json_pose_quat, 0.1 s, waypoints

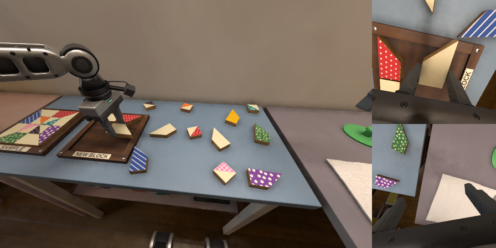R 390 -380 223, -1 0 -100, 44 -90 0, 110. L 401 272 66, 1 0 -100, -100 3 -1, 45. Base. Head 6 42. Camera 123 8 358, 73 7 -67, 10 -100 0
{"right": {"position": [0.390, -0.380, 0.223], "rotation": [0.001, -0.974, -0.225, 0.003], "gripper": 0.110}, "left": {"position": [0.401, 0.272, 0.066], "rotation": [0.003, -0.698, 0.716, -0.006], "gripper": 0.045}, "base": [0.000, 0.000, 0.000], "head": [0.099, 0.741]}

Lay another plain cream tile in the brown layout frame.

{"right": {"rotation": [0.001, -0.975, -0.224, -0.004]}, "left": {"position": [0.364, 0.296, 0.059], "rotation": [0.000, -0.703, 0.711, -0.003], "gripper": 0.035}, "base": [0.001, 0.000, 0.000]}
